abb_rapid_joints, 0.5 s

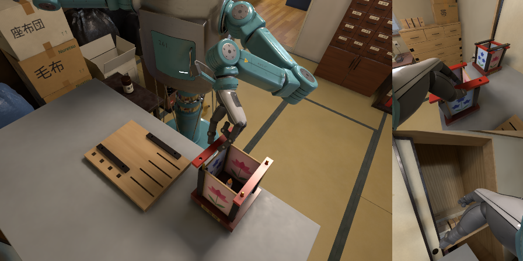R joints 96 57 -42 132 33 -104 113, 525 -292 480, 85 26 -45, 44 -83 36, 96, tips 15 -12 123, 21 106 124, 4 106 125. L joints 64 58 -39 127 33 -111 123, 531 347 231, 55 -17 -82, -29 -96 0, 7, tips 16 -31 124, 15 -62 126, 7 -45 63. Torso joints 264. Base. Camera 868 434 690, -59 -26 -77, -43 90 3
T_ROB_R: MoveAbsJ [95.6,56.9,-41.9,131.5,33.2,-103.6,113.2], vmax, fine, tool0;
T_ROB_R: g_MoveTo 96.0;
T_ROB_R: Set_thumb [15.0,-12.0,123.1];
T_ROB_R: Set_index [21.2,105.6,124.2];
T_ROB_R: Set_middle [4.0,106.3,125.3];
T_ROB_L: MoveAbsJ [63.9,58.3,-39.0,127.5,33.5,-111.1,122.6], vmax, fine, tool0;
T_ROB_L: g_MoveTo 7.2;
T_ROB_L: Set_thumb [15.7,-31.1,124.3];
T_ROB_L: Set_index [15.4,-61.6,125.6];
T_ROB_L: Set_middle [6.8,-44.9,63.1];
Set_torso [264.5];
Set_base [0.0,0.0,0.0];

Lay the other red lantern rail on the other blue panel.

T_ROB_L: MoveAbsJ [63.7,58.3,-39.0,127.0,32.7,-112.2,123.7], vmax, fine, tool0;
T_ROB_L: g_MoveTo 0.0;
T_ROB_L: Set_thumb [16.6,-38.2,122.4];
T_ROB_L: Set_index [16.5,-54.4,123.6];
T_ROB_L: Set_middle [6.7,-44.9,63.5];
